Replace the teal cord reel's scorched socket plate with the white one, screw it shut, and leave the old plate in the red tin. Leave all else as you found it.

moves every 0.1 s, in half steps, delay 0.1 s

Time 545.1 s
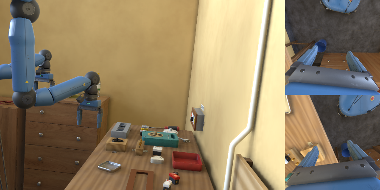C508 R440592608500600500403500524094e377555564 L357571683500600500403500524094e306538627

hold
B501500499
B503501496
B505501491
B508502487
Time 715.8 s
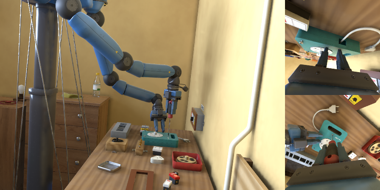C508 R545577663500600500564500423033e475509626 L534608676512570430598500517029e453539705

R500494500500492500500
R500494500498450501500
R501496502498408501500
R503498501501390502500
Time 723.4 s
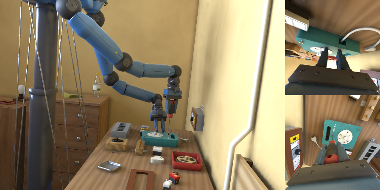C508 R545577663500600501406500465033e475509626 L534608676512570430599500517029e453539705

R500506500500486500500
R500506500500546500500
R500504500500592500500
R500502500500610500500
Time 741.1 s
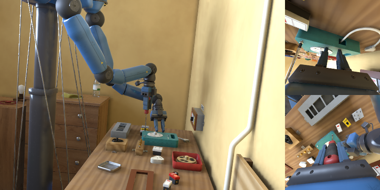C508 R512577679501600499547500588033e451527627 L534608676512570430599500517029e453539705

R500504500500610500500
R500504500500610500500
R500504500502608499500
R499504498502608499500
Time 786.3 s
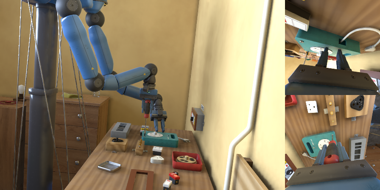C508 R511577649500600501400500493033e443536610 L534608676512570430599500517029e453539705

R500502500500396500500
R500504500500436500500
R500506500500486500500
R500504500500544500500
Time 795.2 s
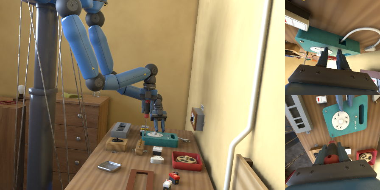C508 R511577649500600499600500500033e444536611 L534608676512570430599500517029e453539705

R500500500500396500500
R500500500500396500500
R500500500500396500500
R502500499500396500500
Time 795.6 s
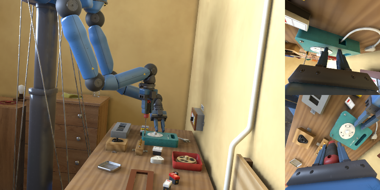C508 R511577649501600499570500572033e443536611 L534608676512570430599500517029e453539705

R503498501500396500500
R501498502500396500500
R500500500500396500500
R500500500498396501500
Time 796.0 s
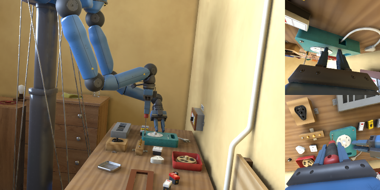C508 R511577649502600500497500600033e443536611 L534608676512570430599500517029e453539705

R501498502500396500500
R501500502500402500500
R500504500500440500500
R500506500500488500500
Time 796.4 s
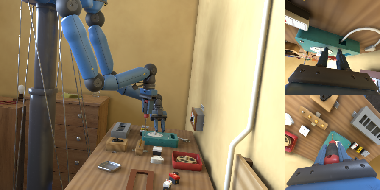C508 R511577649501600501435500576033e443536610 L534608676512570430599500517029e453539705

R500504500500542500500
R500502500500586500500
R500502500500604500500
R500502500500606500500
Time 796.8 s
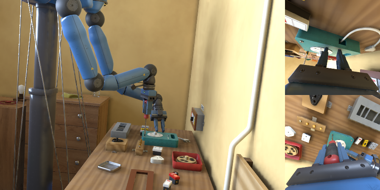C508 R511578649502600500466501594033e443536610 L534608676512570430599500517029e453539705

R500502500501608502500
R500502500501608502500
R500502500500608500500
R500502500500608500500
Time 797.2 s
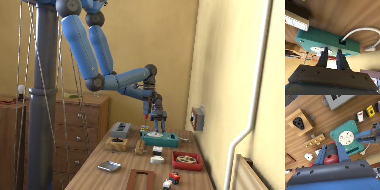C508 R511578649501600499546501589033e443536611 L534608676512570430599500517029e453539705

R500502500502606499500
R500502500502606499500
R500502500502608499500
R500502500503600501500
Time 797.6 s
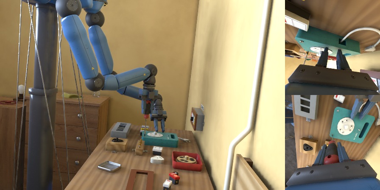C508 R511578649500600498596500527033e443536611 L534608676512570430599500517029e453539705

R500502500501564502500
R501502502500522500500
hold
hold
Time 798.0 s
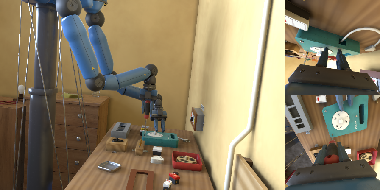C508 R511578649500600498599500489033e444536611 L534608676512570430599500517029e453539705

R500500500502494499500 L497504499500500500515
R500498500503486501500
R500494500501482502500
R501490502500484500500
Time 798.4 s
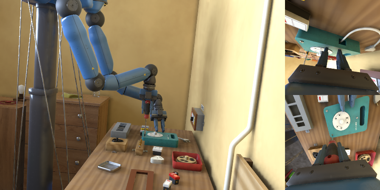C508 R511578649500600499600500496033e443536611 L534608676513570430598500517031e453539705

R501486502500486500500
R500480500500488500500 L496502500
R502468499502492499500 L497484508
R504460500506498499500 L500462518503502501500
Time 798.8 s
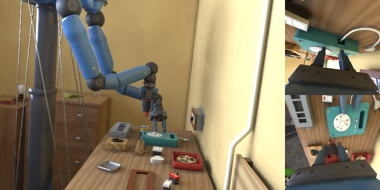C508 R511574649500600499600500506033e444536611 L534608676512570430599500517044e453539705

R511464508511502499500 L507434530502508499500
R520474517513504500500 L510418540500512500500
R535486529524506499500 L517412545501514502500
R552498539535508498500 L524414546503518501500
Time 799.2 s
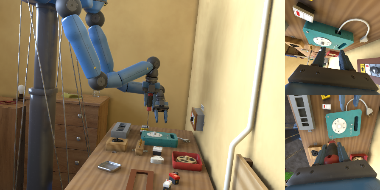C508 R515567652500600508600499504033e447534612 L535593684508571430599500511044e453538707

R569508550550510497500 L527414547502518499500
R580516558562514497500 L526414545500518500500
R579518561563514499500 L522424538500516500500
R572518560554512499500 L519436524500512500500
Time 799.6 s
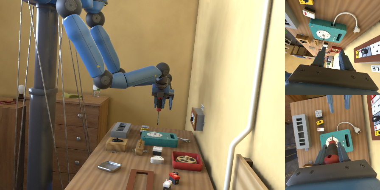C508 R528569662503591540600498496033e453532609 L541576693500572430600499499044e464533712

R555514550538508499500 L512458501500508500500
R538510539522506500500 L503482476500506500500
R518504522511504499500 L495510446498506501500
L491530426498508501500
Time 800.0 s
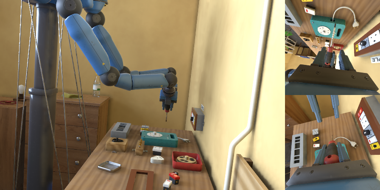C508 R541572673507576565599500489033e461527609 L544566693495572431600499492044e469530713

L490544429
L495548442
L496538462
L497524477
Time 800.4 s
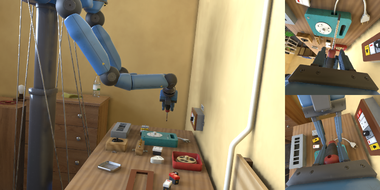C508 R541572673508575566599500489033e461527609 L542576677492571430599500488044e468532707

L499512489
hold
hold
hold
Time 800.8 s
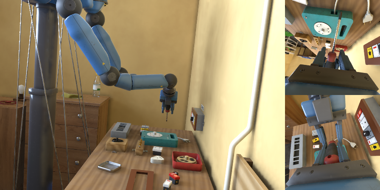C508 R541573674508575566599500489033e461527609 L542579675492571430599500489044e467532706

hold
hold
L498500501500500500460
L498500501500500500460
L500498500500500500460
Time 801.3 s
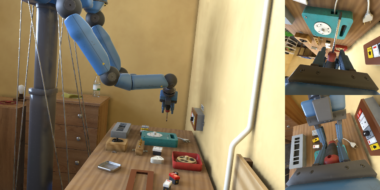C508 R541572673508575566599500489033e461527609 L542579675492571430599500489044e467532706

L500498500
L500500500500500500472
L500500500
hold
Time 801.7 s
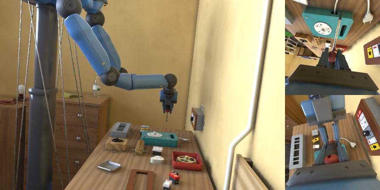C508 R541573673508575566599500489033e461527609 L541579675492571430599500489027e467532706

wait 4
R499498498500498500523
hold
hold
hold
R498500501
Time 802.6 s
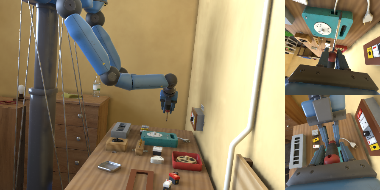C508 R541572673507575566599500489056e461527609 L542579676492571430599500489027e467532706

hold
hold
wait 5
R496486488
R496472475 L499496503
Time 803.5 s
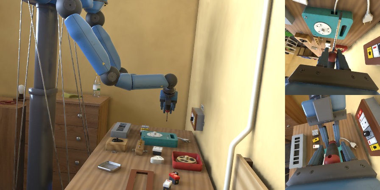C508 R541572674507575566599500490056e461527609 L542579676492571430599500489027e467532706

R496458462 L500482518
R495448455 L503468537503498501500
R496454462 L506474569511486512500
R496468471 L507492596522470525500
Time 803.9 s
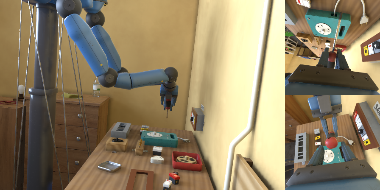C508 R540562665508575566599499489056e459529606 L542574682493573432600501491027e467532707

R497484486 L510510605530456532500
L511522605536446535500
L509526599539440536500
L508526593539436532500
